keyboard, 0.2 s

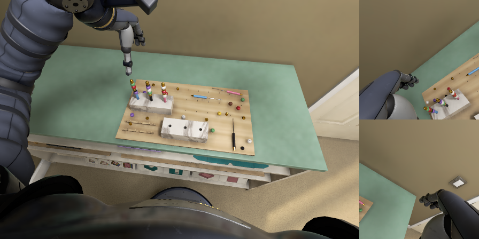R 430 201 334, -1 100 2, 24 -1 97, 96, tips 15 -12 123, 21 106 124, 4 106 125, -13 107 122, -28 104 102. L -120 282 364, 0 100 0, -14 0 -99, 96, tips 15 12 123, 21 -106 124, 4 -106 125, -13 -107 122, -28 -104 102. Base. Head 8 60. Camera 609, 0 86 50, 100 0 0

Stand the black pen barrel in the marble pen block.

R> d28 f18 s22 e1 j2
